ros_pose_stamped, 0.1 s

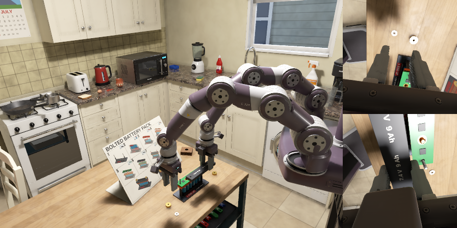R 453 65 133, -1 -1 -100, 95 -31 -1, 37. L 528 292 163, -1 0 -100, 95 -31 0, 36. Base. Camera 120 986 831, 44 -80 -40, -88 -46 -5
right_pose: {position: {x: 0.4528, y: 0.0645, z: 0.1330}, orientation: {x: -0.809, y: -0.588, z: 0.006, w: 0.001}}
right_gripper: {position: 0.0373}
left_pose: {position: {x: 0.5281, y: 0.2919, z: 0.1626}, orientation: {x: -0.810, y: -0.586, z: 0.002, w: 0.001}}
left_gripper: {position: 0.0359}
base: {forward: 0.0000, left: 0.0000, turn_left: 0.000}

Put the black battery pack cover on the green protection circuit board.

right_pose: {position: {x: 0.4671, y: 0.0792, z: 0.1361}, orientation: {x: -0.809, y: -0.587, z: 0.004, w: 0.001}}
right_gripper: {position: 0.0294}
left_pose: {position: {x: 0.5279, y: 0.2919, z: 0.1626}, orientation: {x: -0.810, y: -0.586, z: 0.003, w: 0.001}}
base: {forward: -0.0001, left: 0.0001, turn_left: 0.000}
